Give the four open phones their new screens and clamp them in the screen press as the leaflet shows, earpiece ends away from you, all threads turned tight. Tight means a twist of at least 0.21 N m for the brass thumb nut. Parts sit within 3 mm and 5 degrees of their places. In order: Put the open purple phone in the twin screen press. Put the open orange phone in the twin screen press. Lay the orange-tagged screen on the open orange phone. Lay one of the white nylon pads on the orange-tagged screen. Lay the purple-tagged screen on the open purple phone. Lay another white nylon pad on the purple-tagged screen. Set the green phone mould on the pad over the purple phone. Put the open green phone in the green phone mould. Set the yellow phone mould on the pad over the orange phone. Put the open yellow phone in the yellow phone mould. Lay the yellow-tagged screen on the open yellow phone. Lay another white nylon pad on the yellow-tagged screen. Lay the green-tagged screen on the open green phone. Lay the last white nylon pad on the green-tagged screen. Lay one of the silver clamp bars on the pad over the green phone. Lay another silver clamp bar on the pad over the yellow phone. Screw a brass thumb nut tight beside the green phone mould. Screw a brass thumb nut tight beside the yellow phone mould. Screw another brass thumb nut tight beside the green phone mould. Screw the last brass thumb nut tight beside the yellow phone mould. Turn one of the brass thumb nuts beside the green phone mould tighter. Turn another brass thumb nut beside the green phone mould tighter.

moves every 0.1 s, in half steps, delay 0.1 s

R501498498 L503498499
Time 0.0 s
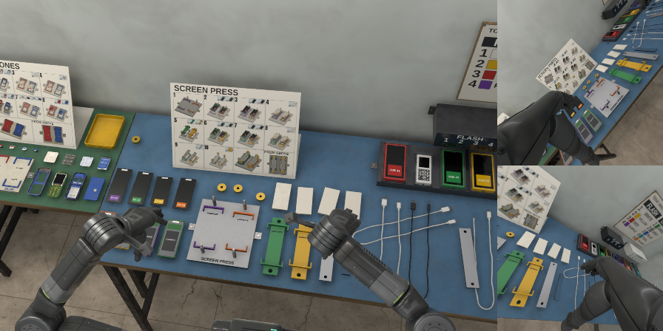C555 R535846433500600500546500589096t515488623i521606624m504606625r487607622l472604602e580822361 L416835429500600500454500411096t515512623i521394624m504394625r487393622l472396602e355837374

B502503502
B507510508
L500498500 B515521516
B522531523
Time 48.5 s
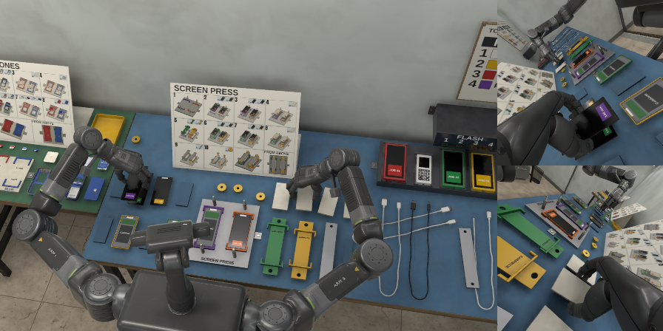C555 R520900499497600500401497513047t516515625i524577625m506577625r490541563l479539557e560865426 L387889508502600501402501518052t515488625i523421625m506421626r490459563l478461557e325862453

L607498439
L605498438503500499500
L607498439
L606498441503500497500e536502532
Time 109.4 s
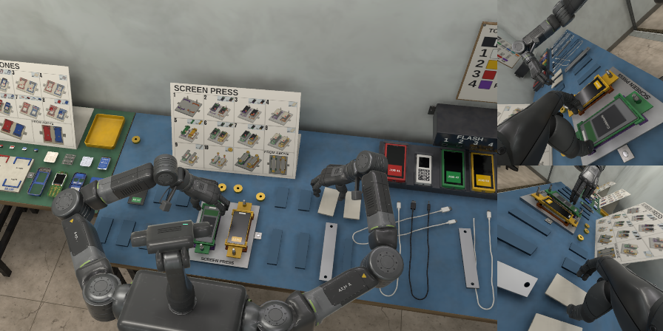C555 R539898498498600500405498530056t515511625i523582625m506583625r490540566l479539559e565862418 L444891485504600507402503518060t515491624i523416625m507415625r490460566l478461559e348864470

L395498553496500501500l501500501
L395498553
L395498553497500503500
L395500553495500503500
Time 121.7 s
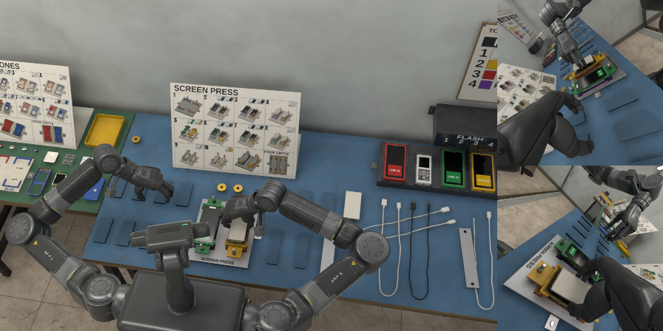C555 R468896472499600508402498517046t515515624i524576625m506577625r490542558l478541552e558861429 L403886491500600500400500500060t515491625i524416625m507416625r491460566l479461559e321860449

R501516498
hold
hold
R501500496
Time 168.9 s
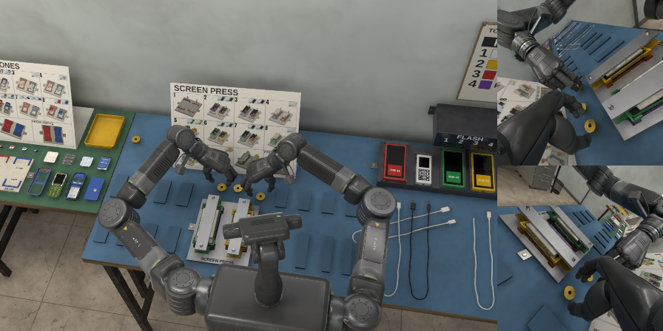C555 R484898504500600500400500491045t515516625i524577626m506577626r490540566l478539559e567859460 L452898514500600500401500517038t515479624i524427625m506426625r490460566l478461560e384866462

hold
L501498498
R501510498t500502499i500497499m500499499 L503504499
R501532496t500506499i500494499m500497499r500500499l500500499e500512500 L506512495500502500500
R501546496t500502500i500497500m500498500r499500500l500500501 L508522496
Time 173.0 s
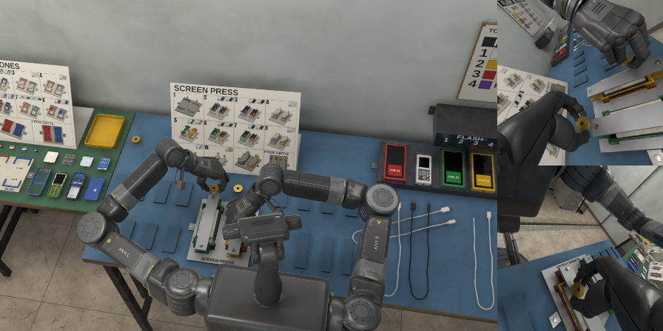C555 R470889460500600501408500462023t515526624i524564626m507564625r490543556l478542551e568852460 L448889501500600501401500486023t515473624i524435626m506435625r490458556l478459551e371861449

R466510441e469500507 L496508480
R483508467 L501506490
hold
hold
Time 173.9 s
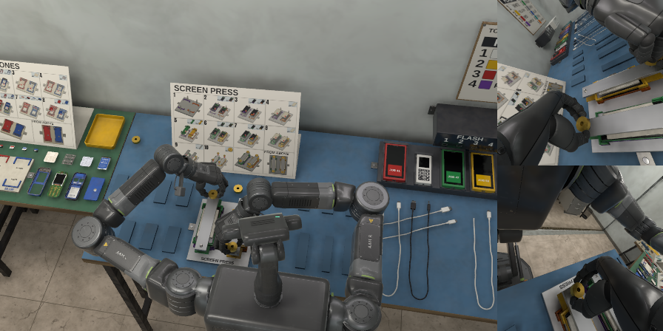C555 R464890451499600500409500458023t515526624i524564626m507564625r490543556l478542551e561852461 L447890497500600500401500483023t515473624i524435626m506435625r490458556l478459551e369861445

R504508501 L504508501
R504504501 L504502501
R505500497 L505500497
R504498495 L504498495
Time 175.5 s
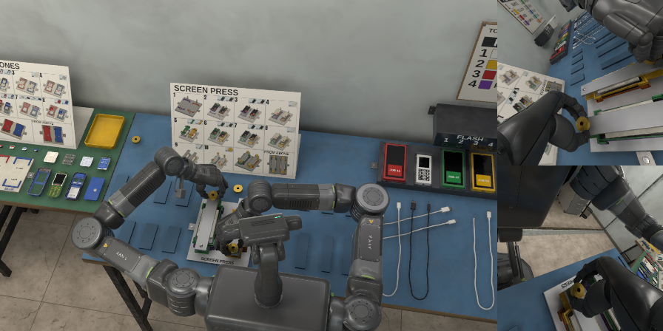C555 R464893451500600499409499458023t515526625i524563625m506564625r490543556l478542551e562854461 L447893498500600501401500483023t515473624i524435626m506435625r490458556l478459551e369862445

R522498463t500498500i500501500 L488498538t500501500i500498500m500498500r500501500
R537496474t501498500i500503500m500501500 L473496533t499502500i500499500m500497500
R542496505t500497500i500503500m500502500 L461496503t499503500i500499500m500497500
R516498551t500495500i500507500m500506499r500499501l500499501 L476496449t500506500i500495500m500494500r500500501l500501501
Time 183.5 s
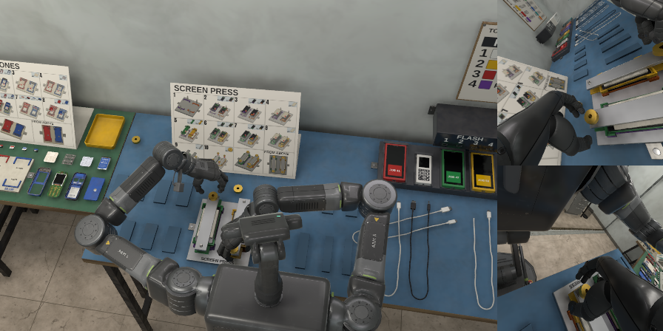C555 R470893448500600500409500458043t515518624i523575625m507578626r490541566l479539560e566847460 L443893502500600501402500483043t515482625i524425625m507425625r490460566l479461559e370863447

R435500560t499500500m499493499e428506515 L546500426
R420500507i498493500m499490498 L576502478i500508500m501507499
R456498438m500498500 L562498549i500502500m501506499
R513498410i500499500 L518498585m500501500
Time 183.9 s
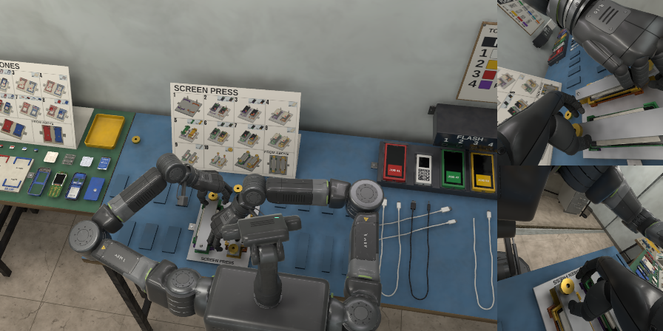C555 R459893454500600499409500458041t515519624i523576625m506574625r490541566l479539560e558849462 L451893493500600501401500483042t515481625i524425626m506424625r490460566l479461559e367862443

R568498442e562488488 L456496566i500499500
R585498491t511507501e578502484 L428496517
R547496559t506506500e538514493 L439496446
R487498582t501501500e479520506 L486498410
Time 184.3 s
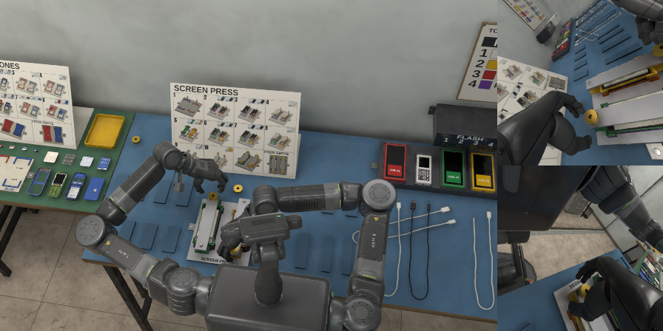C555 R470893448500600500409500458043t515518624i523575625m507578626r490541566l479539560e566846460 L443893502500600501402500483042t515482625i524425626m506425625r490460566l479461559e370863447

R436500558e433506515 L546500426
R420500507m498490498 L577502476i500508499
R459498437i499495500m500498499 L562498549i500502500m501505499
R515498412i500499500 L517496587
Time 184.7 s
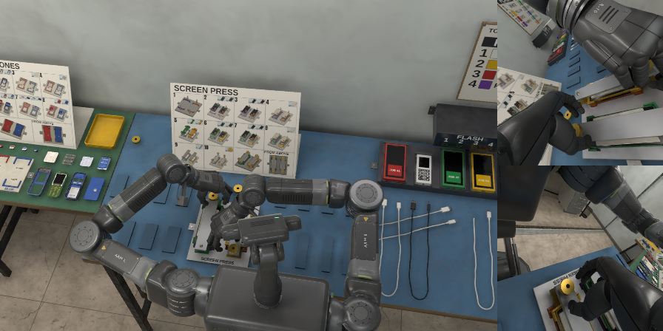C555 R460893456500600499409500458042t515518624i524576625m506575625r490541566l479539560e558848462 L449894492500600501402500483042t515481625i524425625m506424626r490460566l479461559e367862443

R568498442m500501500 L456496568
R584498493t511507501e578502484 L425494521t488492499m500499500e472486462
R547496559t505506500 L439498447t496495499
R489498582t501502500 L486496410t499499500
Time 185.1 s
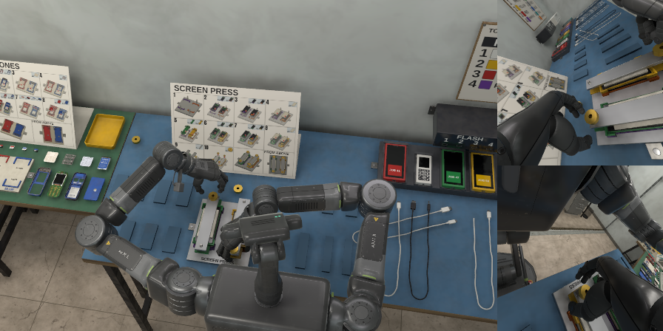C555 R469893448500600500409500458044t515518625i524575625m506578625r490541566l479539560e566847460 L443893502500600500402500483042t515482624i524425626m507425625r490460566l479461559e370863447

R437500556 L547502424
R422500507t499500500m499490499 L577502474t501501500i501509499m501506499
R456498438i499495500m500498500e459478504 L562498549i500502499m500505499
R510498413i500499500e510470495 L521496586
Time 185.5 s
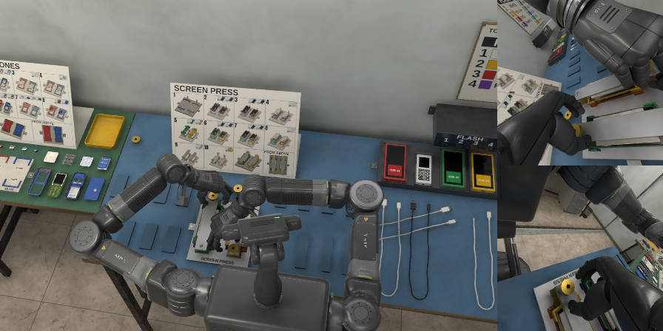C555 R460893455500600499409500458042t515519624i524576625m506575625r490541566l479539560e558849462 L449893492500600501402500483042t514481624i524425626m506423625r490460566l479461559e367862443

R546496439m500501500 L478496564i500499500
R549498477t512507501 L464496520t492490500
R525498520t509509500 L472498470t496494500
R500498534t502502500 L487498454t499498500m500499500
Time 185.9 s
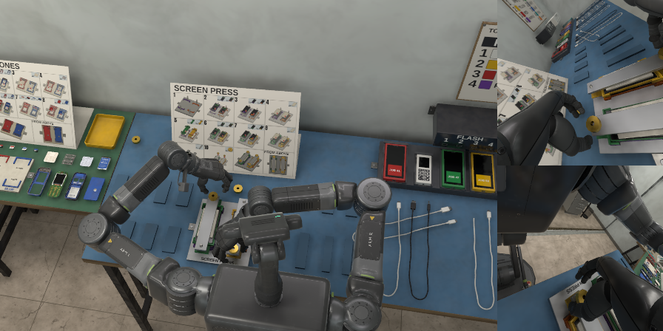C555 R465893446500600500409500458042t515518625i524575625m506575625r490541566l479539560e563846461 L448893503500600501401500483042t516482624i524425625m506425625r490460566l479461559e372863449

R492498527t499500500 L501498465t499500500
R496498513
hold
hold
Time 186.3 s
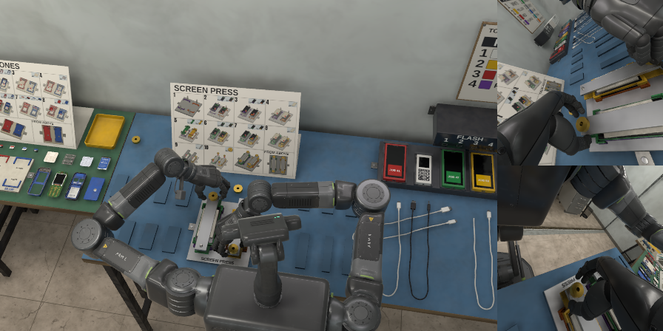C555 R464893451500600499409500458041t515519625i524575625m506575625r490541566l479539560e562848461 L447893497500600501401500483042t515481624i524425625m506424625r490460566l479461559e368863444

hold
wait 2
R499498496 L501498498
hold
hold
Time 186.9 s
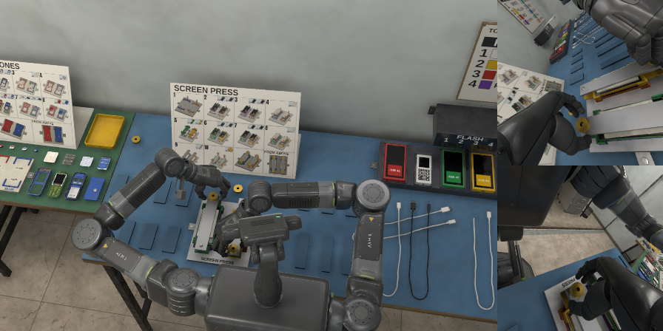C555 R464893451500600500409500458041t515519625i524575625m506575625r490541566l479539560e562847461 L447893497500600501401500483042t515481624i524425625m506424625r490460566l479461559e369863445

hold
Rt500503500i500497500m500497500 L501498496t500497500i500502500m500502500
Rt500506500i500495500m500495500 Lt500495500i500504500m500504500
Ri500495500 Li500504500m500504500
Rt500505500i500495500m500495500 Lt500495500i500504500m500504500
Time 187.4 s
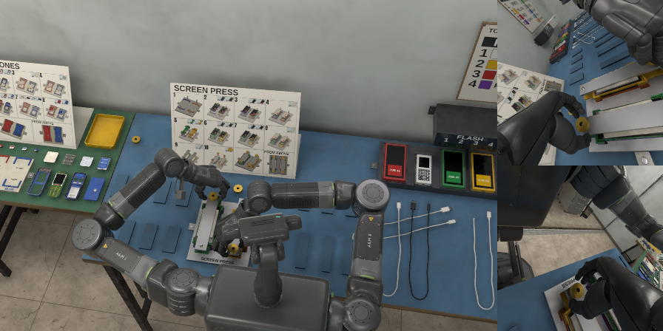C555 R464893451500600500409500458036t515521625i524572625m506572625r490541566l479539560e562847461 L447893497500600501401500483038t515479624i524427625m506426625r490460566l479461559e368863444

Rt500505500i500495500m500495500 Lt500496500i500504500m500504500
Rt499500500i500495500m500495500 L501496498t500496500i500504500m500504500
Ri500495500m500495500 Lt500496500i500504500m500504500
Rt500499499i500495500m500495500 Lt500498500i500504500m500504500
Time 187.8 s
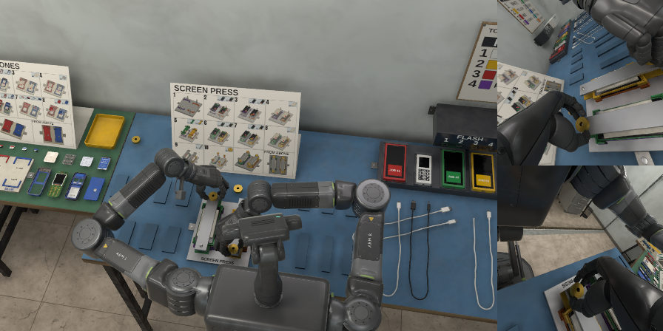C555 R464893451500600500409500458026t515524625i524566626m506566625r490541566l479539560e562847461 L447893497500600501401500483027t515474625i524433625m506432625r490460566l479461559e368863444

Rt500503500i500499500m501500500 Lt500501500i500504500m501500500
Rt501516497i499495498m500496498r500500499l500500499 Lt501489497i499504499m500505498r500500499l500500499
Rt502527492i498490496m500491495r500500497l500500497 Lt502477492i498509497m500510496r500500497l500500497
Rt503533487i497485494m499486493 Lt503468488i498514495m499514494
R501498498502502501500t503531488r500500497l501501497 L503498499500502500500t503470488r500500497l501500497
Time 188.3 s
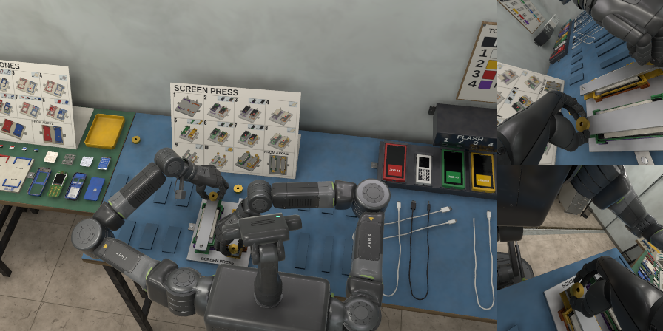C555 R464893451500600500409500458023t515526625i524564625m506564625r490541565l479539559e562847461 L447893497500600501401500483024t515472624i524434625m506433625r490460565l479461559e368863444

R499498496502516501500t504531488i498484495m499485494r500500497l501501498 L503498497500516500500i498514495m499514494r500500497l501499498
R499498496502532501500l501501498 L503498497500532500500l501499498
R501498496499542502500t504532488r500500497l500500498e518458491 L503496497500542500500r500500497l500500498
R501498498499544502500 L503496499500544500500
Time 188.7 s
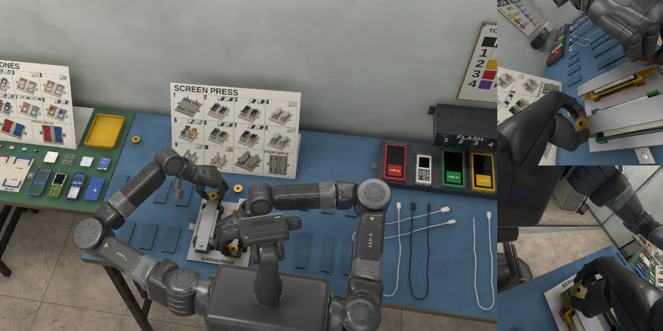C555 R464894450500600500406500467021t515526624i524562625m506563625r490540561l479540555e563845460 L447894497500600501400500492021t516470624i524436625m506434624r490460561l479460555e369863446

R501498498500544500500t505532488i497487495r500501497l500500498 L503496497500546500500t500471489r500499497l500500498
R499498497500544500500 L503496497500546500500e524502531
R499498497500546500500t509532488r500501498l500501498 L503498497500546500500t496472489r500499498l500499498
R500498500502544501500 L503498497500546500500
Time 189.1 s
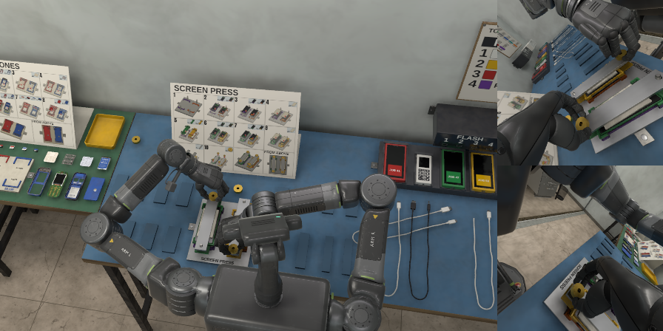C555 R464894450500600500400500495020t510527624i524561625m506563625r490541558l478540553e565836458 L447893497500600501402500520020t521470624i523436625m505435624r490459558l479460553e373865451

R500498500502544501500t512532488r500501498 L503498497500546500500
R500498500502546501500 L503496497500548500500t493472489m501512496r499499499l500499499
R500498500500546500500t514532488r500501499l500501499 L503498499499548502500
R500498500500544500500 L503498497499544502500t491472488r500499499
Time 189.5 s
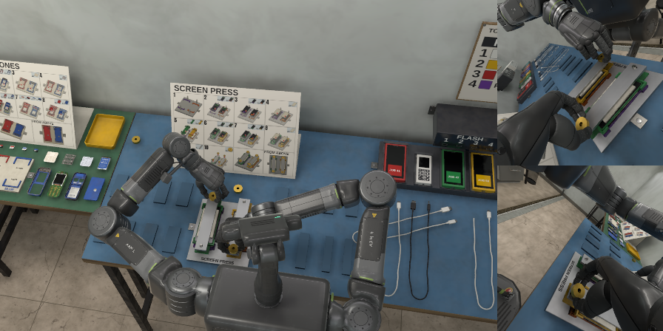C555 R464894450500600500402500519020t509527624i524561625m506564625r490542556l478541551e564828456 L447894497501600501410500544019t522470624i523436625m505435624r490459557l478459551e378866457

R500498500500530500500 L503498497500530500500
Rt516533488m499484493 Lt490473488i499510497m500514494r500499500
L506496502
Rt517533487
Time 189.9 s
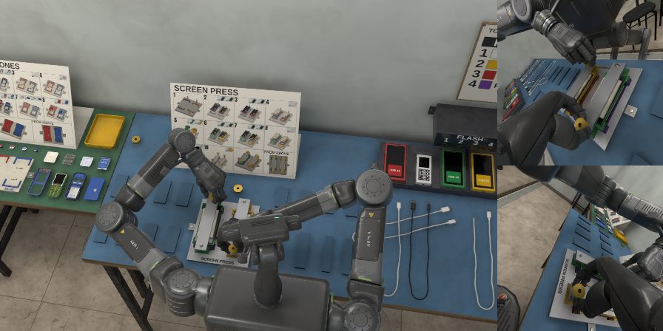C555 R464894450500600500409500542020t509527624i524560624m506564625r490542556l478542551e562826456 L446894497500600500423500564018t520469624i523438624m506434625r490458556l478458551e382866460

hold
Rt509518496i499494498m500492497 Lt495486496i499505499m500508498
Rt499500500i500499500m500499500 L506496500500502500500t501500500i499500500m500501500
Rt499499500i500501500m500501500 Lt500501500i500499500m500499500
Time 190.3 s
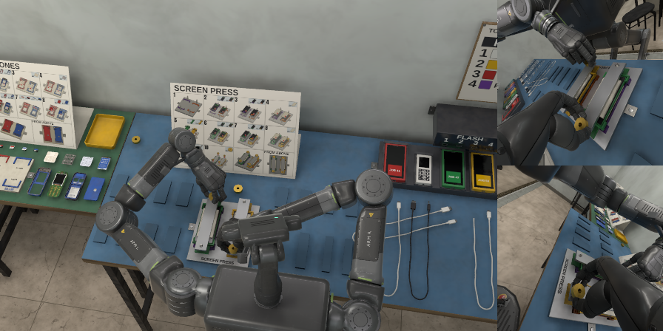C555 R464894450500600500409500542021t510526624i524560624m505564625r490542556l478542551e562825456 L446894497500600500423500564019t520469624i524438624m506434625r490457556l478458551e382866460

Rt500499500i500502500m500502500 L504498499t499501500i500499500m500498500
R503490499t501499500i500503500m500502500 L503490499t498501500i500498500m500497500
R503474497t501498500i500503500m500503500 L503474499t498502500i500498500m500497500
R502464501t503493499i500509500m500508500r500500503l501498503e504474489 L489462503t497509500i500491500m500493500r500502503l500501503
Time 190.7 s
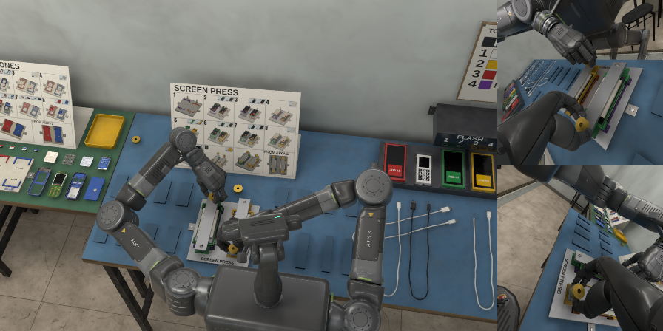C555 R464893450500600500409500542026t508524624i525563625m506566625r490542556l478542551e561825456 L447893497500600500424500565024t521473624i524435625m506431625r490457556l478458551e383866461

R501464509t505494500i499510501m500508500r500499504l500499503e504476489 L465460510t496510500i500489500m500495500r500503504
R501472523t505496500m501506500r500498507l500499503e506490494 L436468524502496501500t496506500i500493501r500502506l501502506e485480489
R503482539t503500501l501497504 L412480535500490500500r500500504l501501504e477480480
R503488551t502501500i500502500r500500504l501498504 L400492540500474500500r500500503l500500503
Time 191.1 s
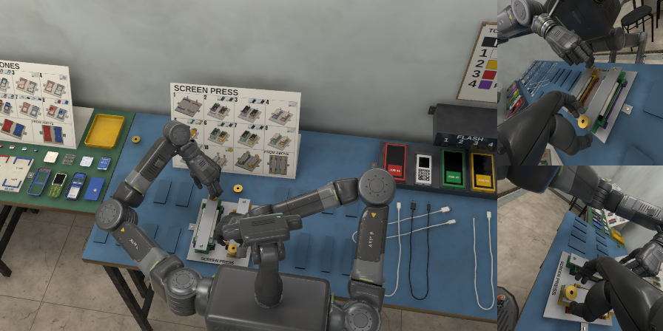C555 R464888452500600500409500542040t512518624i524572625m506574625r490542559l478541553e562821454 L443887499500600500424500565040t517481624i524426625m506426625r490460559l478460553e382863461

R504494560500496500500r500500502 L405498537499452502500r500500502l500500502
R503496564500494500500r500500502l500500502 L410498533499434502500r500500502
R505498564500492500500l500500502 L413496532499428502500r500500502
R504498562502492501500r500500501 L415496532502428501500r500500502l501500501
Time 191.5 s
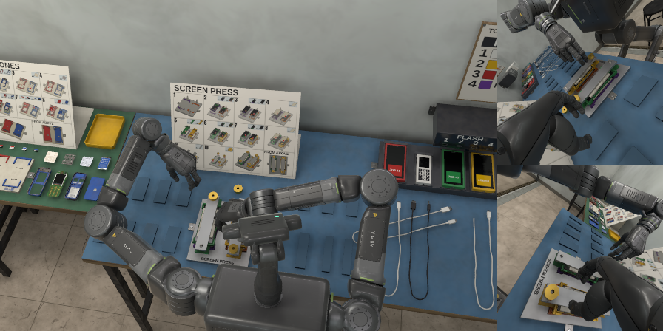C555 R464886464500600500409500541041t515519624i524575626m506575626r490541565l479539558e564825455 L423886507500600500409500541041t515481624i524425626m506425625r490460564l478461558e375861454

R506498563502490501500r500500501 L416496535502428501500
R505496564502490501500 L417498539502426501500l500500501
R505498564500490500500e495530511 L421498547500426500500
R503498564500492500500e486526510 L428496555502426501500e487492481
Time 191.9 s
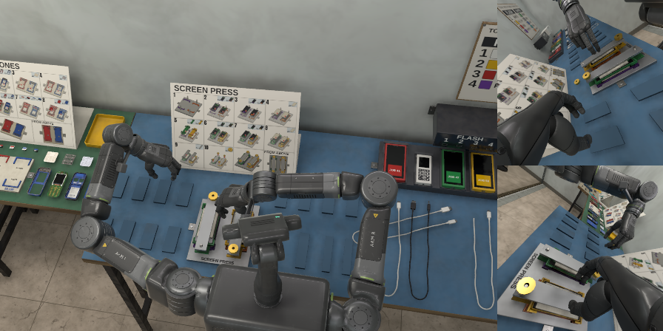C555 R464886476500600500406500535041t515519624i524575626m507575626r490540566l478539559e565831457 L406886514500600500400500494041t515481624i524425626m506425625r490460566l479461559e368860445

R503498564500492500500e484526512 L436496564502428501500e496492492
R503496564502492501500e482528511 L446494573502428501500e503488503
R504498562502490501500e477530512 L455498578500428500500e511494518
R503498564500490500500e474530511 L461496584502426501500
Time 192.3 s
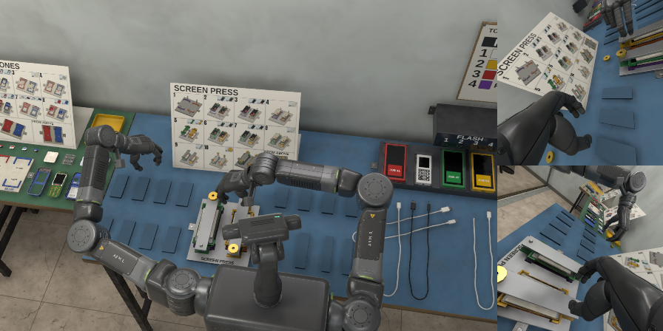C555 R465886489500600500404500530041t515519624i524575626m507575626r490540566l478539559e563837459 L393886526501600500414501448041t515481624i524425626m506426625r490460566l478461559e367859443

R503498564500490500500e467528511 L465496585501426503500
R503500564500492500500e464526510 L465496585501426503500
R504506562502492501500e462528509 L465496585501426503500
R503516558502492501500e460530508 L465498585502426501500
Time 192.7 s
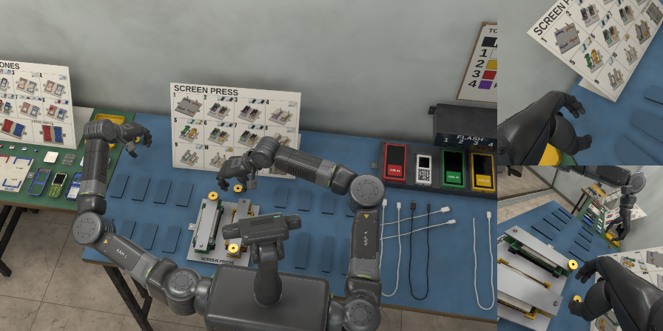C555 R465886501500600500403500523041t515519624i524575626m507575626r490540566l478539559e558842461 L385886542501600500448500414041t515481624i524425626m506425625r490460566l478461559e371858448

R502528549502492501500e463530505 L468498584502428501500
R503538537500494500500 L468510582501434503500
R502540520 L469530578501448503500
R502538507 L477550560501466503500
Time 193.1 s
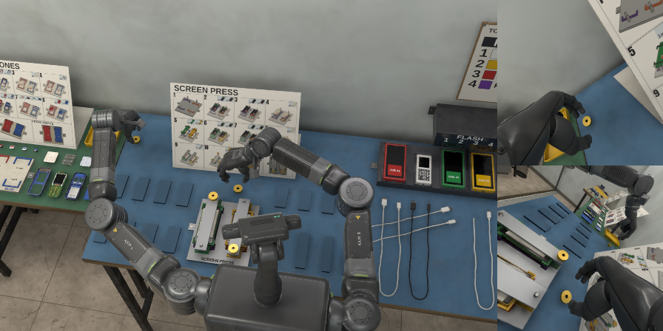C555 R465891511500600500402500518041t515519624i524575626m507575626r490540566l478539559e551847462 L377887559501600500493500400041t515481624i524425626m506425625r490460566l478461559e379855459

R502530501502500501500 L490558532501484503500
R503518497 L499546510
R501506496 L503524499
R501500496
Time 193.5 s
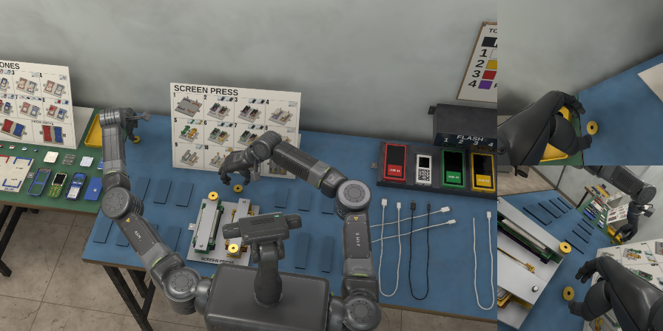C555 R465897513500600500402500518041t515519624i524575626m507575626r490540566l478539559e551852463 L374896567501600500508500400041t515481624i524425626m506425625r490460566l478461559e388857466

hold
hold
hold
hold
hold
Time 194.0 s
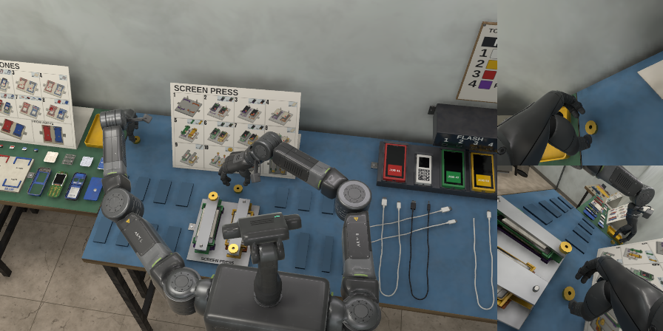C555 R465898513500600500402500518041t515519624i524575626m507575626r490540566l478539559e551852463 L374898567500600500508500400041t515481624i524425626m506425625r490460566l478461559e388858466

L506496495
hold
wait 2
R503520497i500499500m500499500 L503518497i500501500
R506542495t500505499i500497499m500497499r500500499 L503540497t500495499i499503499m500503499r500500499l501500499
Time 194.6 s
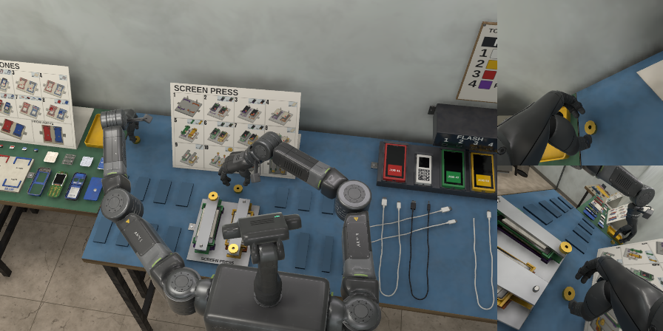C555 R465898513500600500402500518041t515519624i524575626m507575626r490540566l478539559e551852463 L374898567500600500508500400041t515481624i524425626m506425625r490460566l478461559e388858466

R506552495t500501500i500498500m500498500r499500500 L503548497t500498500i500501500m500501500r500500501l501500500
R503536499t500504500i500498500m500498500 L503536497500498500500r500500501
R501518498t500499500i500501500m500501500r500500501 L503518497
R501506496t500499500
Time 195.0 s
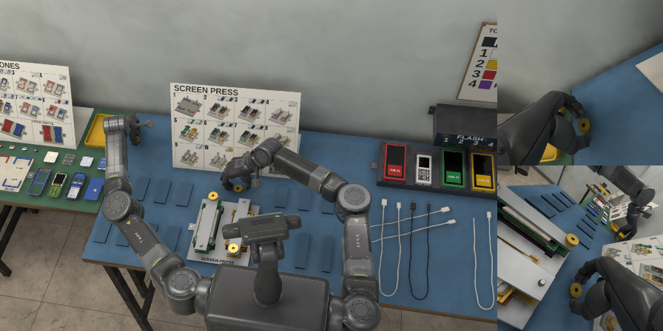C555 R466905513500600500402500518037t515521624i524573625m506573625r490540566l478539559e551857463 L375905567500600500508500400037t515479624i524427625m506427625r490460566l479461559e388862465

Ri500501500m500501500
Lr500500499
hold
Rt500504500i500496500m500495500 Lt500496500i500506500m500505500
Ri500495500
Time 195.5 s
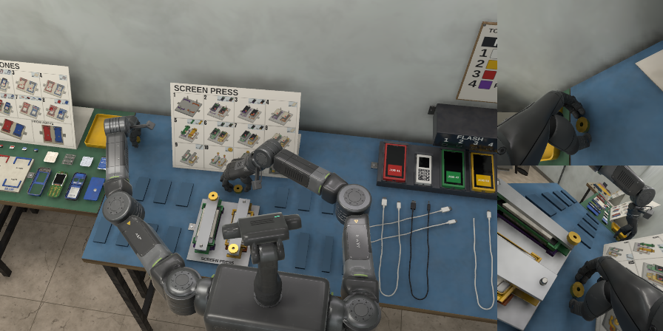C555 R466907512500600500402500518038t515521624i524574625m507574625r490540566l478539559e551857463 L375907567500600500509500400038t515479624i524426626m506427625r490460566l479461559e388862465

Rm500495500 Lt500496500i500506500m500505500
Rt500503500i500495500m500495500 L502496494t500496500i500506500m500505500
Rt500503500i500495500m500495500 Lt500496500i500506500m500505500
Ri500495500m500495500 Lt500496500i500506500m500505500
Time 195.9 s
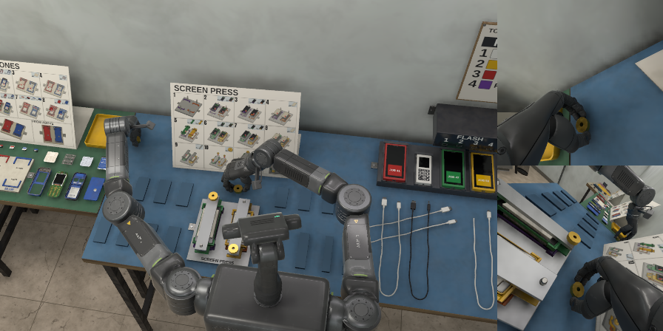C555 R466907512500600500402500518028t515525624i524568625m506567625r490540566l478539559e551857463 L375907567500600500509500400027t515475624i524434626m506433625r490460566l479461559e388862465

Rt500499500i500499500m500499500 Lt500498499i499502499m500501499
Rt500504499i499499499m500499499r500500499 Lt500493498i499503498m500503498r500500498l500500499
Rt501509498i499497499m500497498r500500497l501501498 Lt500490497i499504498m500503498r500500497l500500497
Lt500491498r500500497
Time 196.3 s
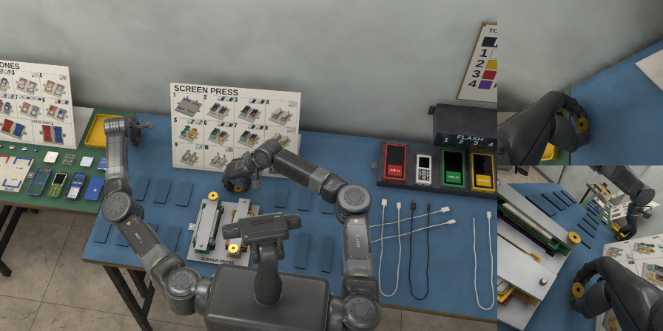C555 R466907512500600500402500518026t515525624i524566626m507565626r490540566l478539559e551857463 L375907567500600500509500400025t515475624i524436626m506435626r490460566l479461559e387862465

R501492498i500496499m500496499r500500497l501501497 L503490497m500504499r500500497l501500497
R501482496r500500497 L503480497i499505499r500500497
R501474496r500500497l500500498 L503458497r500500497l501499498
R503474497r500500497l500500498 L504434495r500500497l500500498
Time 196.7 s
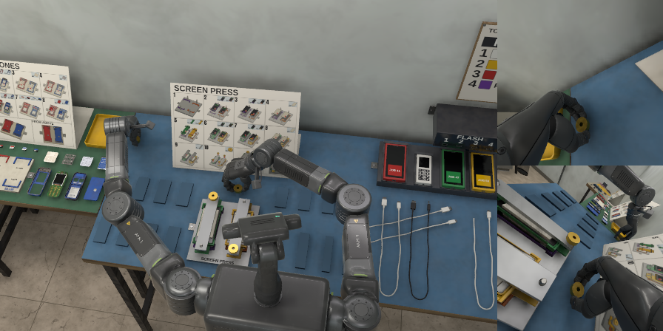C555 R466906513500600500402500518023t515526624i524565625m507565625r490541562l479540556e551857463 L375906567500600500509500400023t515473624i524436625m506435625r490460561l479461555e387862465

R503476497e493484502 L512418481
R503476499r500500497l500501498 L526416456t501492499r500499497l500500498
R501474498500498500500 L539432428499510502500
R499472496500494500500r500501497l500501498 L552458407500530500500e426496427
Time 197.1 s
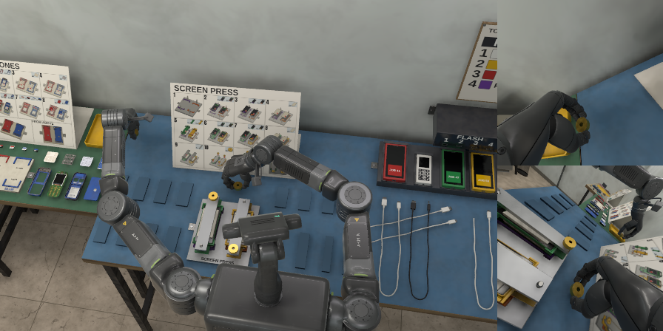C555 R466902513500600500402500518023t515526624i524565625m507564625r490540559l479540554e552854463 L377893564500600500509500400023t515474624i524436625m506435625r490460558l479460553e383858462

R502470494500492500500 L560482395498550499500t501491498r499499499l500499499
R504466493500488500500 L564496390498562499500
R505466491500484500500r499501499l500501499 L565498390498568499500
R506466487500482500500 L565498390498570499500r500499499l500499499
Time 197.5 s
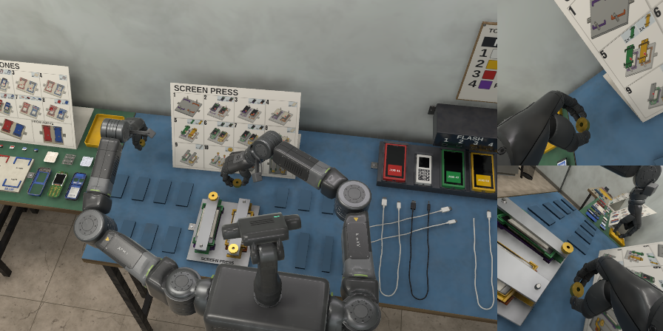C555 R466897512500600500401500513023t515526624i524565625m507564625r490541557l478541552e551852463 L387888546499600501483500401023t515474624i524436625m506435625r490459557l478459552e370858447

R507468483500482500500 L565496392499568497500
R507470477500482500500 L565498390499568497500
R510476474500482500500 L565496390499570497500
R509482469500484500500 L564496390498570499500
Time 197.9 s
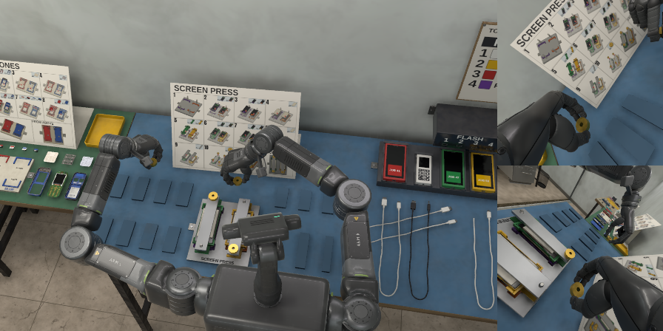C555 R467891510500600500400500501023t515526624i524565625m507564625r490542556l478542551e550850463 L398888526499600501442500418023t515474624i524436625m506435625r490458556l478458551e363858435

R512486468500484500500 L563498392498568499500
R511490466500482500500 L565498392499568497500
R511494464500482500500e513498498 L565498392499568497500
R511498466500482500500e513498498 L565496392499568497500
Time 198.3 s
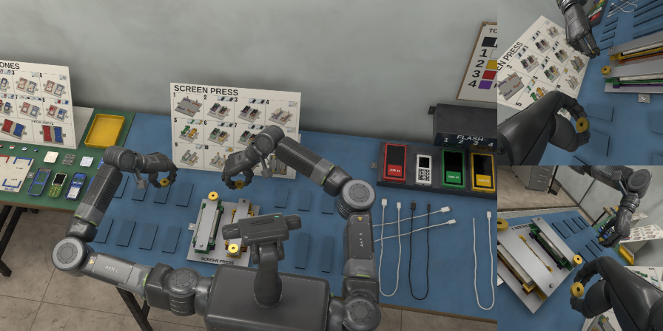C555 R468888504500600500401500490023t515526624i524565625m507564625r490542556l478542551e553850462 L410888506499600501413500451023t515474624i524436625m506435625r490458556l478458551e360856426

R510498468500484500500 L565496390498568499500
R511500470500486500500 L565498390498568499500
R510498474500488500500 L565498392498568499500
R508500475498490499500 L562498394498568499500
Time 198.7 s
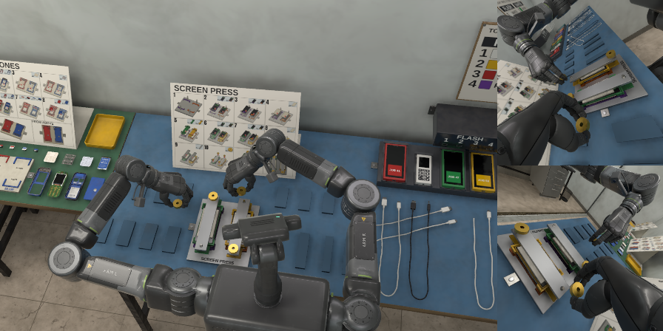C555 R470889499500600501402500480023t515526624i524565625m507564625r490542556l478542551e556850462 L421888488499600501401499487023t515474624i524436625m506435625r490458556l478458551e358855423

R505500476 L564498394498560499500
R507502479 L562498394499542497500
R507502485 L557502403499524497500
R505506489 L545506422
